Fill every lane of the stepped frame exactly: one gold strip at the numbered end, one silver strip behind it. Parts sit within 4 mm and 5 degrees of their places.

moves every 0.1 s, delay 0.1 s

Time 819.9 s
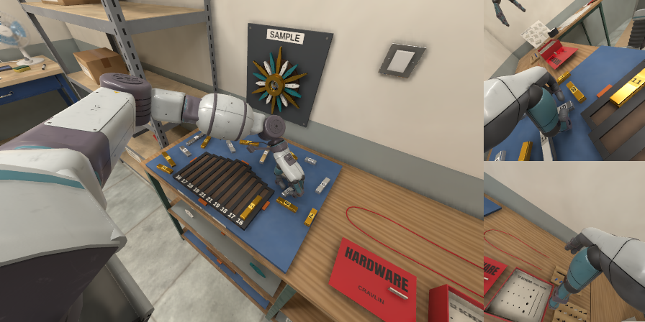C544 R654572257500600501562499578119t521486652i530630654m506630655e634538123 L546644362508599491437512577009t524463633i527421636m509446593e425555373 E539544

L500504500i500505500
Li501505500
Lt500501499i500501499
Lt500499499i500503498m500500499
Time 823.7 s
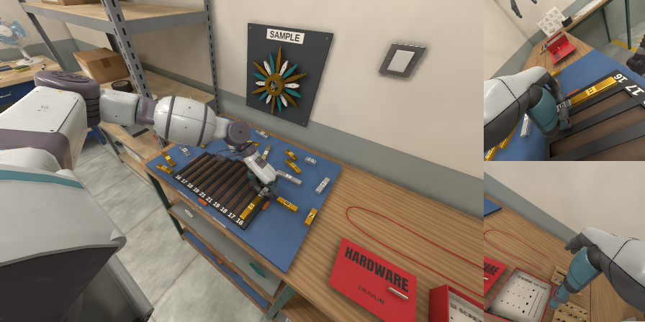C544 R654571257500600501562499578119t521486652i530630654m506630655e634538123 L523644359510599493420512558005t524460633i527426636m509445579e397550363 E539544

Lt499500500i500501500
L500500500t500501500i500499500
L500497500
L501490500500499500500t500502500i500498500
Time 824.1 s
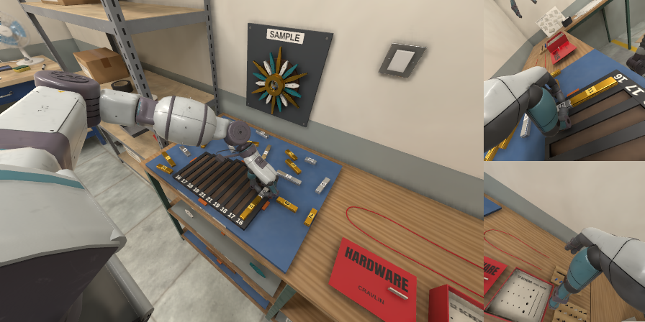C544 R654571257500600501562499578119t521486652i530630654m506630655e634538123 L523644359510599493420512558005t524461633i527425636m509445579e397550363 E539544

L502482502500496500500t500503500i499496500m500501504
L507477507500490500500t500501500m500500507
L513478513500485500500m500501509e496489499
L520486521500481500500m500500508e504490503
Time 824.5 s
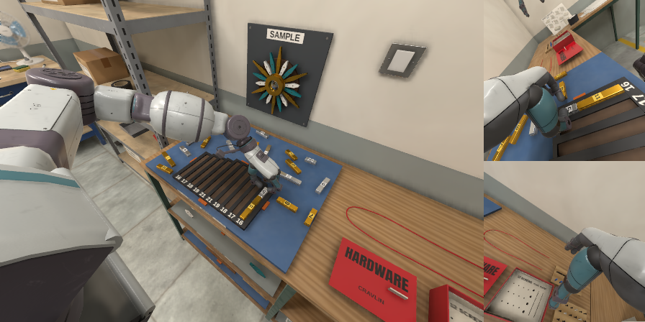C544 R654571257500600501562499578119t521486652i530630654m506630655e634538123 L525636361510599494415512551009t524463633i526421636m509446585e395549362 E539544

L525495526500479500500i500500499m500500506e510493506
L527500528500479499500e513497507
L527500528501479499500e516495508
L527500528501479499500m500500501e518493509
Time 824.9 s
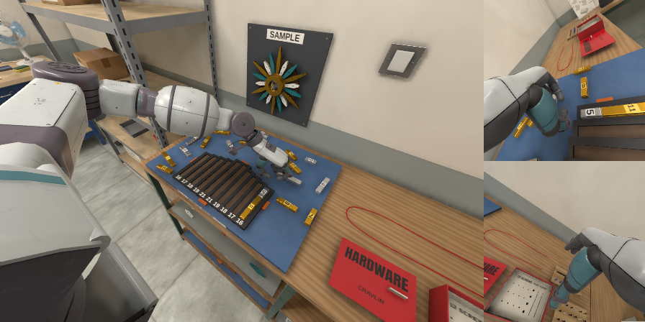C544 R654572257500600501562499578119t521486652i530630654m506630655e634537122 L535634371512599496404512525008t524462633i526421635m509446592e399546364 E539544

L527500528501478500500
L527500528501478500500
L528499528501479500500
L528500528501479499500
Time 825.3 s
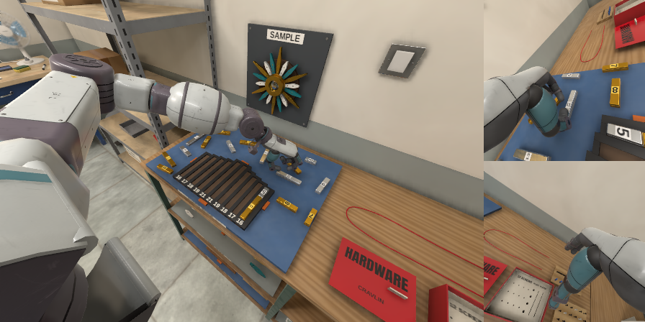C544 R654572257501600501562499578119t521486652i530630654m506630655e634537123 L546634383512599500401512495008t524462633i526421635m509446593e407543368 E539544

L527502528501478499500
L525507526501478500500
L522513524501479500500
L517516517501483500500
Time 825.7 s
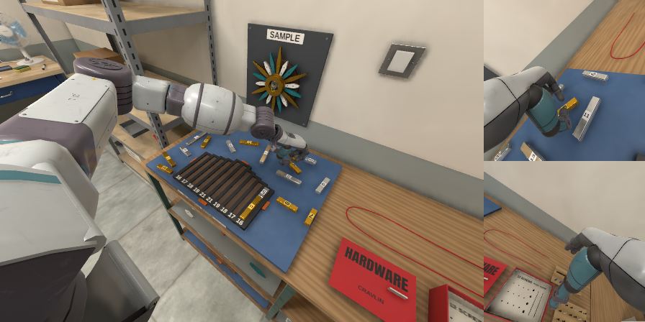C544 R654572257501600501562499578119t521486652i530630654m506630655e634537123 L556636393511599503406511467008t524462633i526421635m509446593e416546371 E539544

L510516511502487500500e513515502
L505509505502492500500
hold
hold
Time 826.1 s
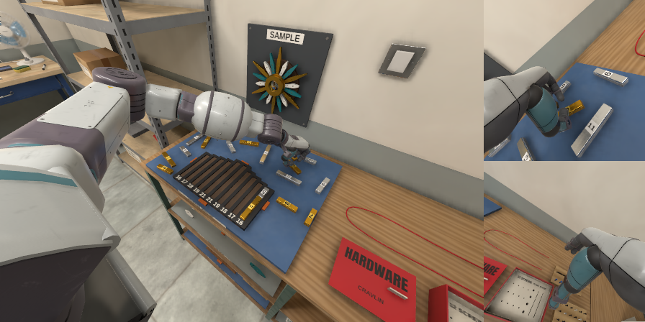C544 R654572258500600501562499578119t521486652i530630654m506630655e634537123 L560640397511599506413512453008t524462633i526421635m509446593e422552372 E539544

hold
L499501500
hold
hold
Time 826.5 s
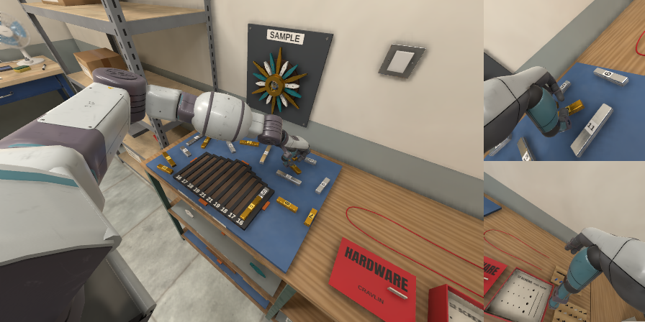C544 R654572258500600501562499578119t521486652i530630654m506630655e634537123 L560641397510599506413512453008t524462633i526421635m509446593e422552372 E539544

hold
L500507499500501500500
L500513498
L500516498
L500511500t500499500i500501500
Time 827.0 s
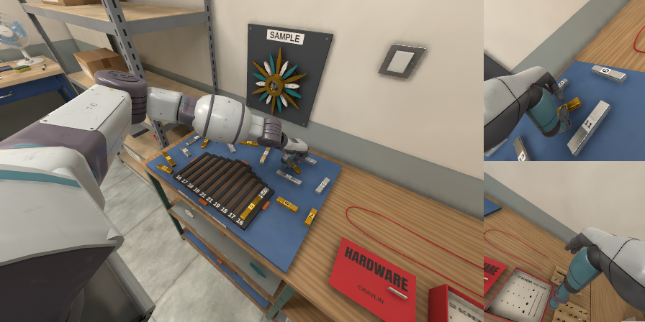C544 R654572258500600501562499578119t521486652i530630654m506630655e634537123 L560644397510599506412512453008t524462633i526421635m509446593e423554372 E539544

L500508500t501495500i501505500
hold
L500501500i500505500
Lt500500499i500501499
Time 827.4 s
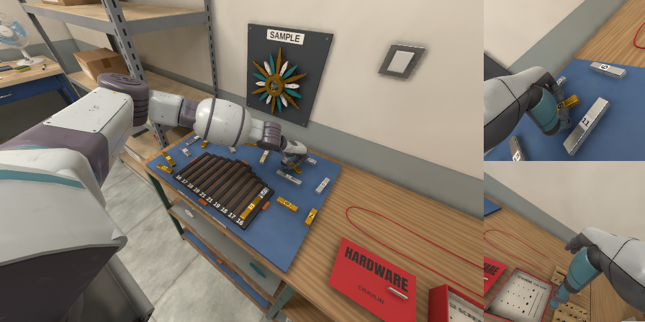C544 R654572258500600501562499578119t521486652i530630654m506630655e634537123 L560647397510599506412512453004t524459634i527424636m509446593e423555372 E539544

Lt500498498i500503498m500500498
Lm500500496
Lt500497499
L499495499i501504499m500500496
L499487499500502500500t501496499m500500496
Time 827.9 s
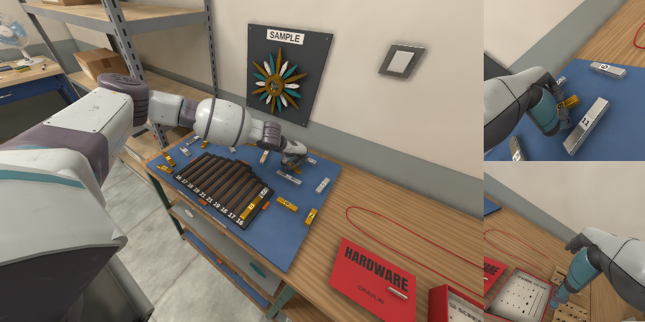C544 R654572258500600501562499578119t521486652i530630654m506630655e634537123 L560647397510599506412512453004t524460633i527424635m509446589e423556372 E539544

L494479494500506500500t501495498i501505498m500500496
L484475487500513500500t501494498i501505498m500500496e480476497
L472478477500518500500e470472494
L464481470499520500500m500500496e463474490
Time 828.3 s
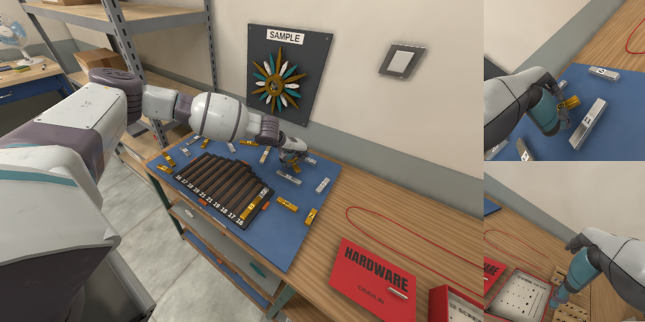C544 R654572257500600501562499578119t521486652i530630654m506630655e634538122 L557640394511599505409512461004t524460633i527425635m509446584e419550372 E539544

L458488464499521500500e460480486
L457493463499522500500
L456499463499522500500m500499498
L457502463499522501500
